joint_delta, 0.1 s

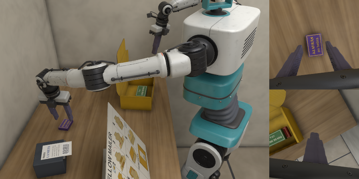R joints 110 56 -115 111 -88 67 -119, 477 -243 187, 18 10 -98, -12 -99 -12, 0. L joints 81 41 -102 46 112 -66 -66, 603 376 57, 10 -22 -97, -91 -42 0, 62. Torso joints 400. Base. Camera -228 943 804, 49 -68 -54, -82 -57 -3

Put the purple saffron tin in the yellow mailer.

L463474513454503515472500 B500500500
